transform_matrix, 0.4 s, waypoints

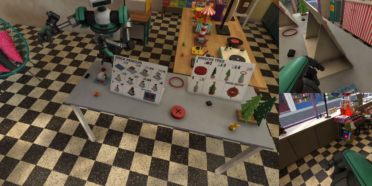R 609 -348 336, 68 24 -70, 34 -94 0, 29, tips 15 16 124, 15 77 125, 7 43 74, -10 40 66, -21 39 60. L 607 65 128, 50 -24 -83, -43 -90 1, 61, tips 15 5 124, 15 -98 125, 6 -43 74, -10 -40 66, -21 -39 60. Base. Camera 1633 281 929, -65 4 -75, 5 100 1
right matrix: 0.655 0.337 0.676 0.609 0.238 -0.941 0.239 -0.348 0.717 0.004 -0.697 0.336; gripper: 0.029; thumb: 0.015 0.016 0.124; index: 0.015 0.077 0.125; middle: 0.007 0.043 0.074; ring: -0.010 0.040 0.066; little: -0.021 0.039 0.060
left matrix: 0.756 -0.426 0.498 0.607 -0.351 -0.905 -0.241 0.065 0.553 0.008 -0.833 0.128; gripper: 0.061; thumb: 0.015 0.005 0.124; index: 0.015 -0.098 0.125; middle: 0.006 -0.043 0.074; ring: -0.010 -0.040 0.066; little: -0.021 -0.039 0.060
base: 0.000 0.000 0.000

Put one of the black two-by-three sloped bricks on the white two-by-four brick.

right matrix: 0.656 0.336 0.676 0.609 0.238 -0.942 0.238 -0.348 0.717 0.005 -0.697 0.335; thumb: 0.015 0.017 0.124
left matrix: 0.729 -0.501 0.467 0.537 -0.417 -0.866 -0.277 0.194 0.543 0.007 -0.839 0.130; ring: -0.010 -0.041 0.065
